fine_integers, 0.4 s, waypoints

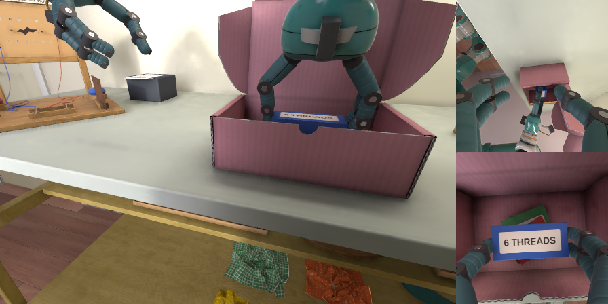R 496 3 848, 35 -1 -94, -2 -100 1, 92, tips 0 -57 145, 12 52 147, -12 52 146. L 482 283 937, -1 -64 -77, 98 -14 10, 59, tips 0 39 146, 12 -38 147, -12 -38 147. Base. Head 17 25. Camera 183 27 935, 86 26 -43, 29 -96 0
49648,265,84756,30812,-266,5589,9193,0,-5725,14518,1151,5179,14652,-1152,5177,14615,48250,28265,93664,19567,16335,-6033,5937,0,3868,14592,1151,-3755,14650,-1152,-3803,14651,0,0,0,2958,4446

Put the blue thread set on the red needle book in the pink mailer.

49839,323,82956,30911,-259,5550,7739,0,-4740,14578,1151,4432,14668,-1152,4345,14630,48313,28311,93728,19555,16326,-6070,5891,0,3840,14519,1152,-3788,14654,-1152,-3839,14660,-31,9,0,2936,4446
